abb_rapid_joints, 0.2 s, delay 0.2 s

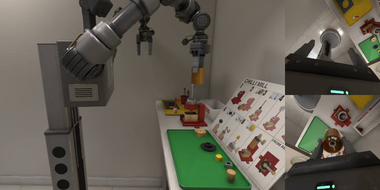R joints 134 2 -125 79 -67 49 -154, 555 -83 301, 0 0 -100, 68 74 0, 59. L joints 163 36 -114 128 -71 58 -149, 325 239 385, 0 0 -100, 52 -85 0, 110. Torso joints 739. Camera 240 -866 364, 6 97 -22, 100 -7 -1
T_ROB_R: MoveAbsJ [134.3,1.7,-124.9,79.3,-67.3,49.4,-153.8], vmax, fine, tool0;
T_ROB_R: g_MoveTo 59.2;
T_ROB_L: MoveAbsJ [162.6,35.8,-113.9,128.4,-70.7,58.0,-148.5], vmax, fine, tool0;
T_ROB_L: g_MoveTo 110.0;
Set_torso [738.9];

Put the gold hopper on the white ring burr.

T_ROB_R: MoveAbsJ [132.8,-11.4,-131.3,63.0,-65.3,59.1,-160.9], vmax, fine, tool0;
T_ROB_R: g_MoveTo 45.8;
T_ROB_L: MoveAbsJ [162.7,35.7,-113.7,128.4,-70.6,58.2,-148.3], vmax, fine, tool0;
